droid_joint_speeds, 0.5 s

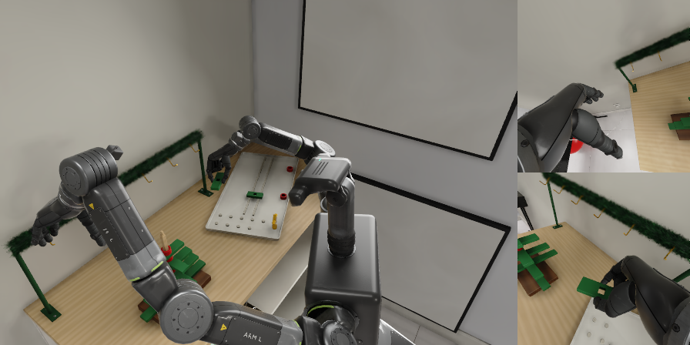R joints 87 79 -51 102 100 -76 31, 476 -354 244, -2 42 -91, 100 4 0, 14, tips 15 27 124, 15 66 125, 6 44 63, -10 43 56, -22 42 50. L joints 125 15 -47 43 52 -110 18, 594 202 478, 0 0 -100, -100 0 0, 96, tips 15 12 123, 21 -106 124, 4 -106 125, -13 -107 122, -28 -104 102. Torso joints 215. Base. Camera 90 654 1031, 18 -79 -58, -98 -21 -2

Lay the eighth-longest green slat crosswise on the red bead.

[0.21, -0.71, 0.05, -0.32, 0.10, -0.33, -0.28, 1.00, 0.000, 0.000, 0.000, 0.000, 0.000, 0.000, 0.000, 0.000, 0.000, 0.000, 0.000, 0.000, 0.000, 0.000, 0.000, 0.00, 0.00, 0.00, 0.01, 0.00, 0.00, 0.00, 0.00, 0.000, 0.000, 0.000, 0.000, 0.000, 0.000, 0.000, 0.000, 0.000, 0.000, 0.000, 0.000, 0.000, 0.000, 0.000, 0.000, 0.000, 0.000, 0.000]
